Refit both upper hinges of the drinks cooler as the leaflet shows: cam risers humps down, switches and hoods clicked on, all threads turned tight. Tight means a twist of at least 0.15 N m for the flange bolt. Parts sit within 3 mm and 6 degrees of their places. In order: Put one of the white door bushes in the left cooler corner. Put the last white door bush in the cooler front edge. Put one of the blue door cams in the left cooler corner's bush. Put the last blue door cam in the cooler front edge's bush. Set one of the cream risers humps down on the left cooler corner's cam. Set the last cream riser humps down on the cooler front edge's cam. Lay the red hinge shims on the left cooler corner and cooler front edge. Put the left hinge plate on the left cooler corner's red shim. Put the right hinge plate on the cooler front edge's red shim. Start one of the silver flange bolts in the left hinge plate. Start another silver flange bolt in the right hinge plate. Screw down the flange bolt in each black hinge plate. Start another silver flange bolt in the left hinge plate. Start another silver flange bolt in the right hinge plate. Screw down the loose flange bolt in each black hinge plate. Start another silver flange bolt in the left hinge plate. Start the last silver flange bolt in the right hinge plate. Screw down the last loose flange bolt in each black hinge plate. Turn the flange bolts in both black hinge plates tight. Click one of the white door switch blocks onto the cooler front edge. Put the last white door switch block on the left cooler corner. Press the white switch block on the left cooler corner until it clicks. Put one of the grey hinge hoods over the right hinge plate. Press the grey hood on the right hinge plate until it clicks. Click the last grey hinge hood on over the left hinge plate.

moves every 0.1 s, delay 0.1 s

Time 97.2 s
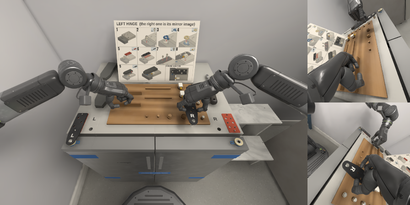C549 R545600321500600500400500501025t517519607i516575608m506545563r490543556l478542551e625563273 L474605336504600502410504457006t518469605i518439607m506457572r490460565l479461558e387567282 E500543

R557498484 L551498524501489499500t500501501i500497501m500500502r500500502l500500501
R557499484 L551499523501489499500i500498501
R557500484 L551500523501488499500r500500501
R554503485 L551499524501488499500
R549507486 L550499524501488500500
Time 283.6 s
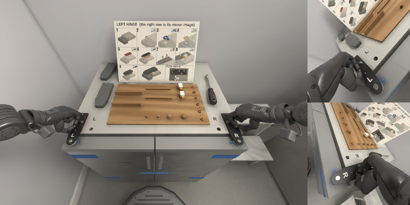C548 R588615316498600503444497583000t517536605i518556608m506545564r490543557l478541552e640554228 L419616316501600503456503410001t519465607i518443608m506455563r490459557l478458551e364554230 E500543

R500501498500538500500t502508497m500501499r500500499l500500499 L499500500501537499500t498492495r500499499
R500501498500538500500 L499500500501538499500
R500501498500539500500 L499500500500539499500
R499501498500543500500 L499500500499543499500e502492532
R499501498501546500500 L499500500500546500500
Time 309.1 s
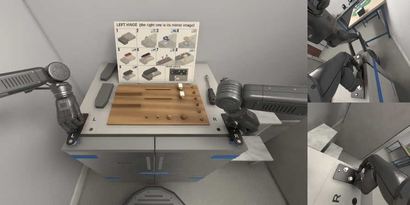C548 R588616314505600499598495482000t518535606i519555608m507546563r490543556l478542551e622546279 L420616315501600496466504594000t517465606i519445609m507455563r490457556l478459551e381546278 E500543

R500499499t500505498i501494497 Lt501494498i501507496
R500498499500496500500t500501500i500499500 L499499500500496499500t500499500i500501500
R500498500500477500500t500499500i500501500 L499499500500477500500t500501500i500499500e491500488
R501498500501456501500t500498500i500502500e517496475 L499499501501455500500t500502500i500498500
R501498500501442501500t500497500i500503500 L498498501501442500500t500503500i500498500
R501498499500440501500t500497500i500503500 L499498501501439499500t500504500i500498500
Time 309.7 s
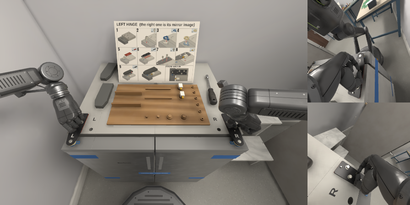C548 R588616314504600501598496521002t518534606i519557608m507546563r490543556l478542551e628545269 L420616315502600496433504574003t516466606i518442609m507455563r490457556l478459551e376547269 E500543

R500499500500439500500i499505500m500499505r500500503l501498502 L499498501501438499500i499494499m500501503r500502502l500501502
R501499501501440500500m500498507r500499504l500499503 L499499502501439499500t501501500m500501506r500502504l501503503
R501499501501443500500m500498507r500498507l501498506 L499498501501443499500i499496499r500502507l501502505
R501499500501447501500m499500506r500499504l501499503 L499498501501446499500i500500499m499500506
R500499501501452501500m499500505r500501504l500500502 L499498501501451499500m499500505r500500503
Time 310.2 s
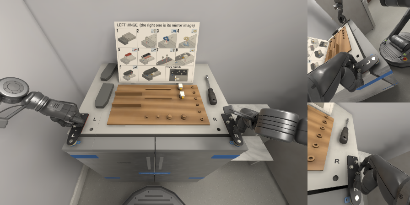C548 R588616315502600503533497594006t518531606i518562608m507543570r490541561l478540555e640552237 L419616316503600500402503481008t517468606i518436608m507456568r490459561l479461555e366552243 E500543

R500499502501456501500m500500502r500500502l501499503 L499499500500456500500i500501500m500501505r500500502l500500502
R501499502500460501500m500500502r500500502 L500499500500460500500r500500502
R501499502500461501500 L500500500500461500500m500500502r500500502l500500502
R501500502500462501500r500499501l500500501 L500500500500462500500r500500502e501506483
R500500502501463501500r500499501 L499500500500463500500l501500502
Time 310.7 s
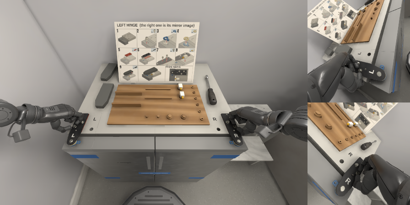C548 R588616315499600503461497592006t518531606i518562608m506543574r490541565l479539559e640555227 L419616316502600503440503420007t517469606i518437608m506457574r490459565l478461558e364555230 E500543

R499499502501462501500 L499499501500462500500r500501501
R499498502500461500500r500500501 L499499501500461500500
R499499501500460500500 L499500500500460500500
R498500501500457501500 L499500500500457500500
R498500500500452501500 L499499501501451500500
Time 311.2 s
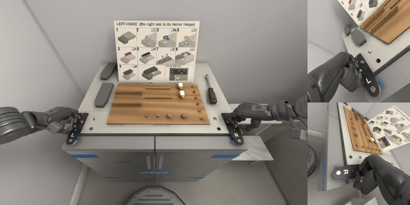C548 R588615315497600501412497548006t518531606i518562608m506543574r490540566l478539559e639552238 L419615316500600503502503400007t517468606i518437608m506457574r490460566l479461560e365554235 E500543

R498501500500447500500t500503500i501496499e489488550 L500500501501447501500t500497500i500504500e510489563
R498501500500443500500t500505500i501494499 L500501500500443501500t500495500i500505500
R498500501500441500500i501495500 L500501500499441501500i501505500
R498501499500440500500i500495500e477496554 L500502499499440501500i501505500
R498500498500439500500t500497500i500495500 L500500499499439501500t501503500i501505500e530500556
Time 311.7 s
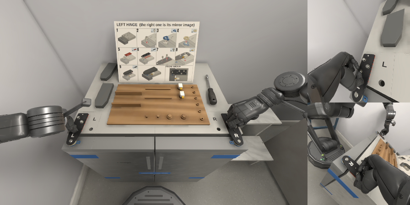C548 R587616315496600498406496466001t518535606i519558608m506544574r490540566l478539559e634549258 L418616315498600503576504435002t517466607i518441608m506457574r490460566l479461560e371551260 E500543

R499500498500440500500i500497500 L500500500499439500500i500505500e528500544
R499500498499447499500t500501499i501497498m500500499r500500499 L500500500499445500500t502501499i500501499e524497533
R500499499499476499500t500505498i501496497m500500497r500500497l501501498 L501500499499475500500t501496498i501503497m500500499r500500499l500500499
R501499499500508499500t500504499i500497498 L500499498499508500500m500500497r500500497l500500498
R502500499501536499500t500503499i500496498m500500497r500500497l501500497 L499499498500537500500t500495499l500500497
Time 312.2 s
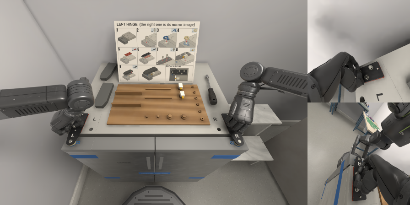C549 R587616314499600495465495406000t518534606i519555608m506544573r490541565l479539559e624547276 L419616315496600500599504516002t518467606i519446607m506456574r490460566l479461560e383550279 E500543

R502500499501552499500t501504498i501494497m500500497r500500497l500500498e521503466 L498499499500554500500i500503498m500500497r500500497e478494468
R502500500501559499500t501505498m500500497l500500498 L498500499500562500500t499495497i500504498m500500497r500500497l501500497
R502500501500560500500t501506498i501493497m500500497r500501498l500501498 L498500499499564500500m500500497
R502500500500559500500t501506497m500500497r500501498 L498500499500562500500t499494497i501505498m500500497r500499498l501499498
R502500500500557500500t502507497i502492496r500501498l500501498 L499500499500560500500t499493496i501506497m500500497r500499498l500499498
